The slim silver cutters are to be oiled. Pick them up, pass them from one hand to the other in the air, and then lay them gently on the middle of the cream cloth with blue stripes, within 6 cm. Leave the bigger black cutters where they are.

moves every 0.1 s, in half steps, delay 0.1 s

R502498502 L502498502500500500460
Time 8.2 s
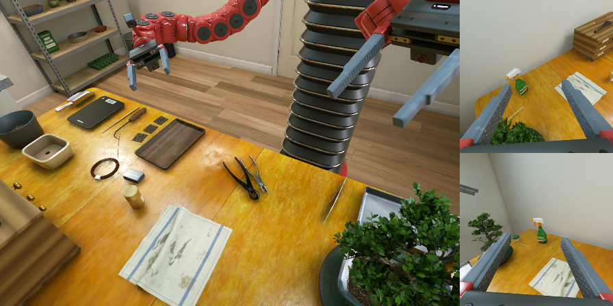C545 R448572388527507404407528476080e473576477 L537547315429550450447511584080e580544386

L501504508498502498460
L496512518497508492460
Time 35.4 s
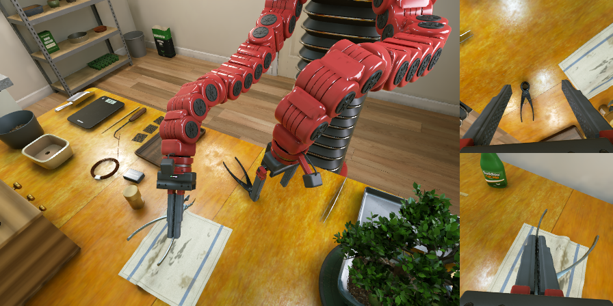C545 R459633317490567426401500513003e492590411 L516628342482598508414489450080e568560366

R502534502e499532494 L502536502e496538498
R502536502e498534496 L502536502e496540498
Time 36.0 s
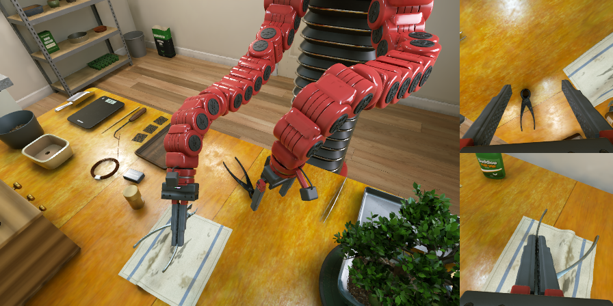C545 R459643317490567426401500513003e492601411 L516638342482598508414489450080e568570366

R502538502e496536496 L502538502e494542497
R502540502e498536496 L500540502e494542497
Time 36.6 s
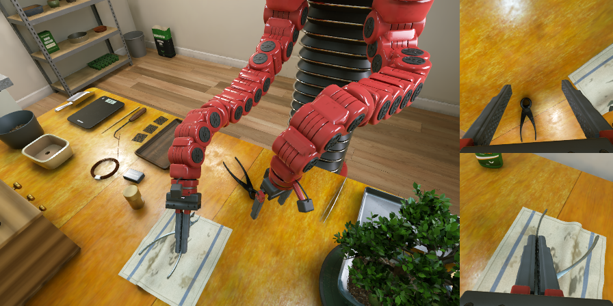C545 R459653317490567426401500513003e491611411 L516648342482598508414489450080e568581366

R502520500e497524494 L502520502e496528498
hold
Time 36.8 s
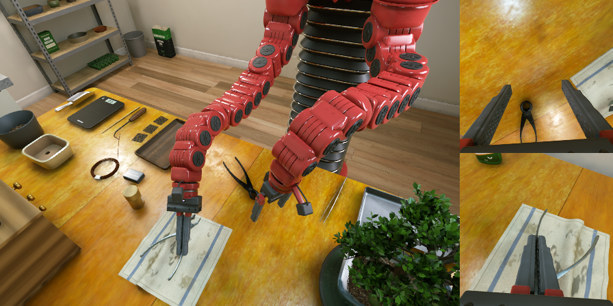C545 R459656317490567426401500513003e491614411 L516651342482598508414489450080e568584366

hold
L502498502
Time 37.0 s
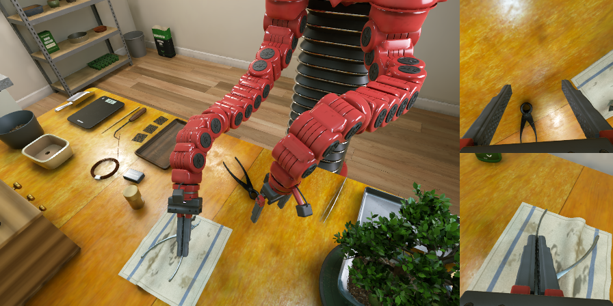C545 R459657317490567426401500513003e491617411 L516652342482598508414488450080e568586366

hold
hold
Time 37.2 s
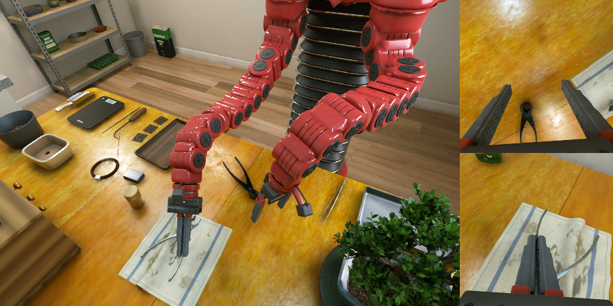C545 R459657317490567426401500513003e491617410 L516652342482598508414488450080e568586366

hold
R500512502502500500500
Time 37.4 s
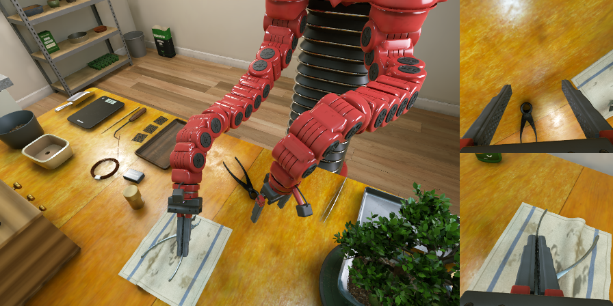C545 R459657317490567426401500513003e491617410 L516652342482598508414488450080e568586366

R500526502
R500538504
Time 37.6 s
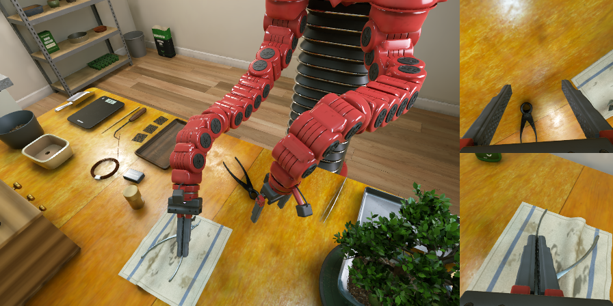C545 R459658317490567427401500513003e491617410 L516652342482598508414488450080e568586366

R500538502
R500528502
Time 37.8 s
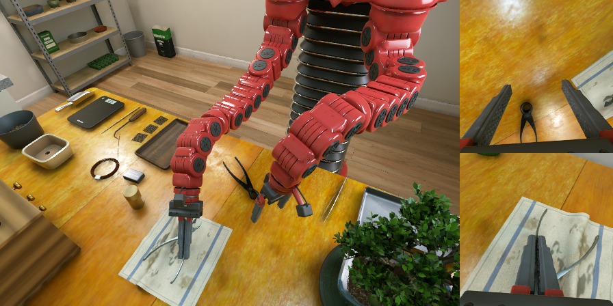C545 R459662317490568427401500513003e491618410 L516652342482598508414488450080e568586366

R502520502
R502516502
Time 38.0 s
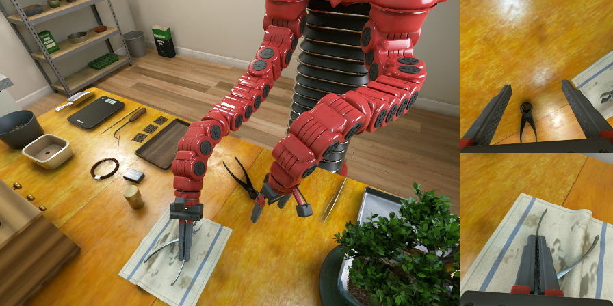C545 R459665317490567427401500513003e491619410 L516652342482598508414488450080e568586366

R502514502
R502510502
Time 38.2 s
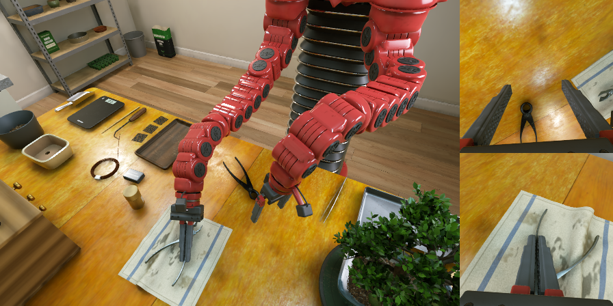C545 R459666317490567427401500513003e491620411 L516652342482598508414488450080e568586366

hold
hold
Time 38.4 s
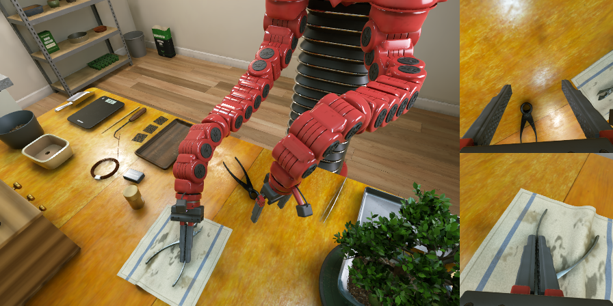C545 R459667317490567427401500513003e491620411 L516652342482598508414488450080e568586366

hold
R502500502500500500512
hold
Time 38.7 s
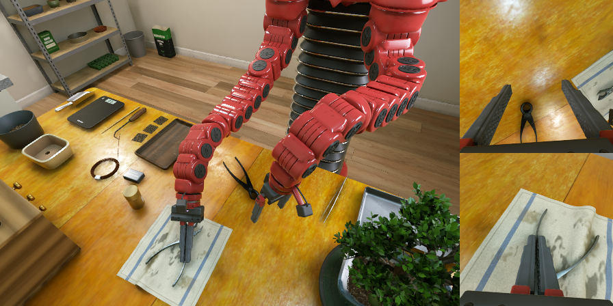C545 R459667317490567426401500513003e491620411 L516652342482598508414488450080e568586366

hold
hold
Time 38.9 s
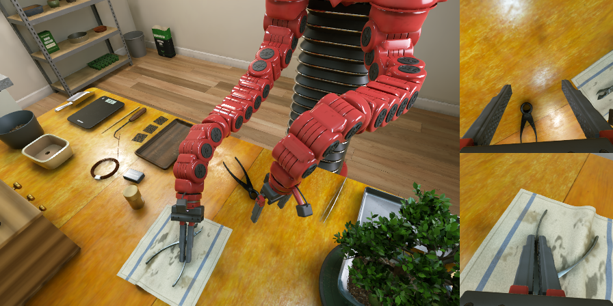C545 R459667317490567426401500514013e491621411 L516652342482598508414488450080e568586366

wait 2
R504492504
R505480513
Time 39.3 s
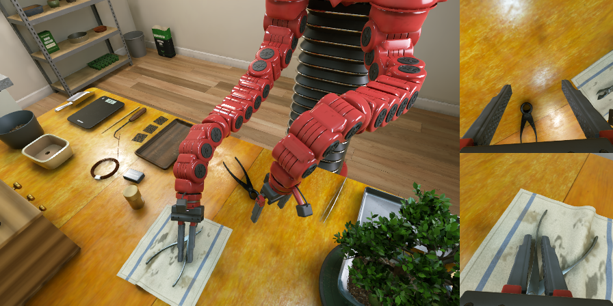C545 R459667317490567426401500514015e491621411 L516652342482598508414488450080e568586366

R505456527
R506432543
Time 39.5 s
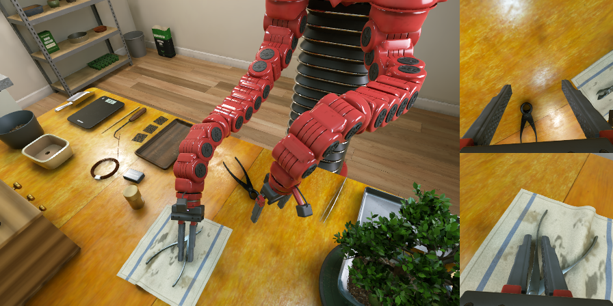C545 R459666317490567427401500513015e492621411 L516652342482598508414489450080e568586366

R505416555
R506406559
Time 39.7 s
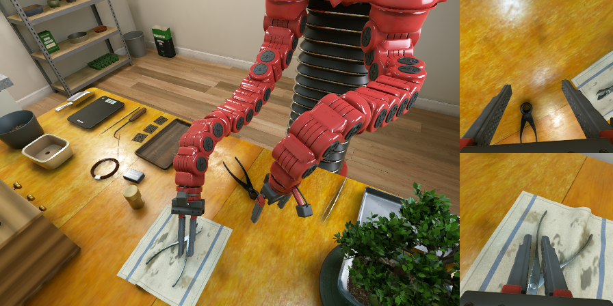C545 R460661321490567427401500514015e492623414 L516652342482598508414489450080e568586366

R507416553500500500540
R506428541500500500540
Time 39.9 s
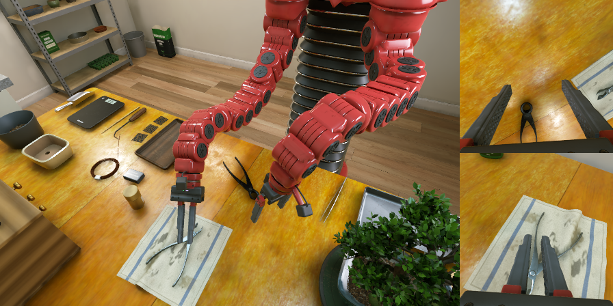C545 R461654326490567426401500514015e492624417 L516652342482598508414489450080e568586366

R503454528502500498540
R502476516502500498540
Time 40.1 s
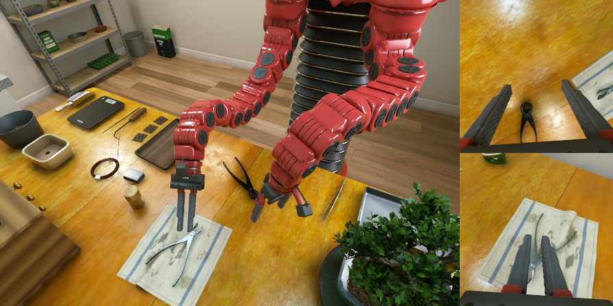C545 R461647330489567426401499514019e492623419 L516652342482598508414489450080e568586366

R499490506500500498540
R500494502500500500532
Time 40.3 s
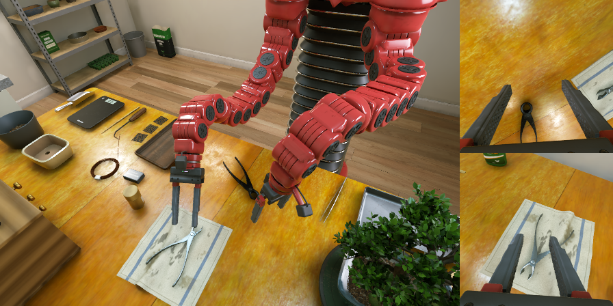C545 R461644331489567427401500514048e491621420 L516652342482598508414489450080e568586366

hold
R502496502
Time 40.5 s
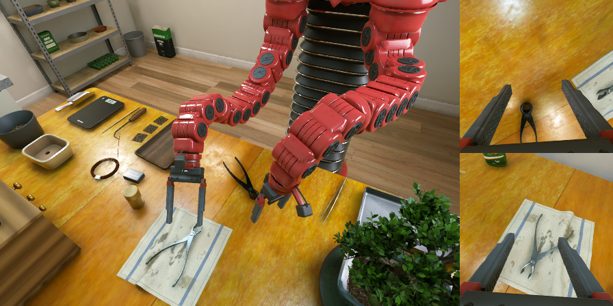C545 R461644331490567427401500514077e491621420 L516652342482598508414489450080e568586366

hold
hold
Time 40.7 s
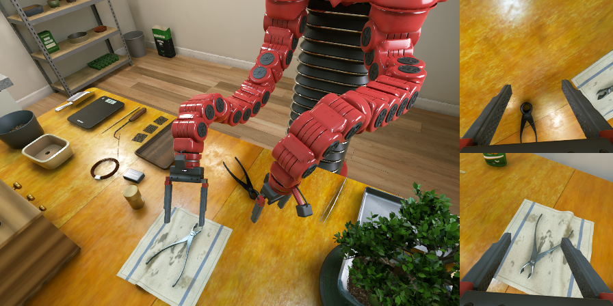C545 R461644332489567427401500514080e491621420 L516652342482598508414488450080e568586366

hold
hold
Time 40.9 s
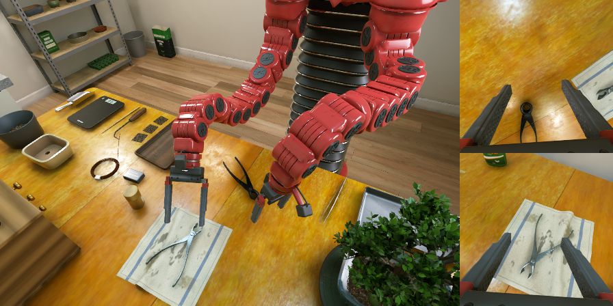C545 R461644332489567427401500514080e491621420 L516652342482598508414488450080e568586366

hold
hold
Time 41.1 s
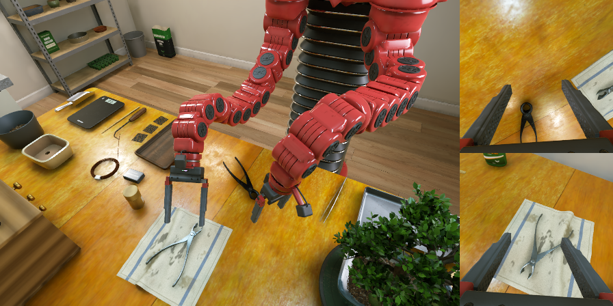C545 R461644332489567427401500514080e491621420 L516652342482598508414488450080e568586366

hold
hold
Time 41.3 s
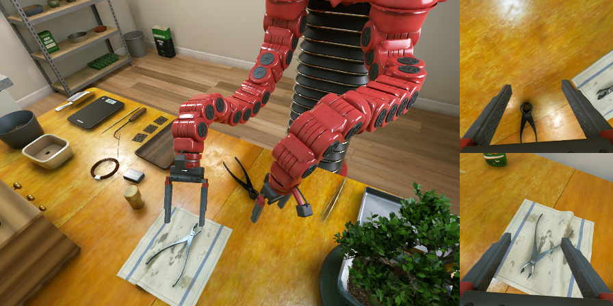C545 R461644332489567427401500514080e491621420 L516652342482598508414488450080e568586366

done
